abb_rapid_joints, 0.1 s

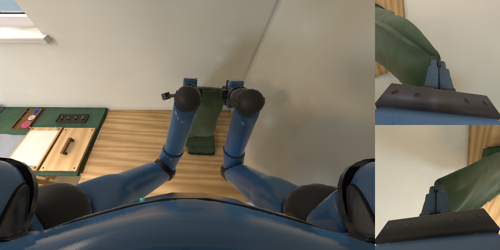R joints -9 20 145 -6 -108 -88, 543 -167 1352, 84 3 -55, -55 -2 -84, 6. L joints -37 27 129 -27 -102 -77, 556 -15 1352, 84 -7 -55, 54 -4 84, 6. Torso joints 842. Base. Head 0 57. Camera 100 0 1755, 54 0 -84, 0 -100 0
T_ROB_R: MoveAbsJ [-8.6,20.1,144.6,-5.7,-108.0,-88.1], vmax, fine, tool0;
T_ROB_R: g_MoveTo 6.2;
T_ROB_L: MoveAbsJ [-36.7,26.9,129.0,-27.2,-102.0,-77.2], vmax, fine, tool0;
T_ROB_L: g_MoveTo 6.4;
Set_torso [842.4];
Set_base [0.0,0.0,0.0];
Set_head [0.1,57.4];

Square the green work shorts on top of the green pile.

T_ROB_R: MoveAbsJ [-8.7,19.9,144.7,-6.0,-107.7,-88.0], vmax, fine, tool0;
T_ROB_R: g_MoveTo 3.4;
T_ROB_L: MoveAbsJ [-36.9,26.7,129.1,-27.6,-101.9,-77.0], vmax, fine, tool0;
T_ROB_L: g_MoveTo 3.6;
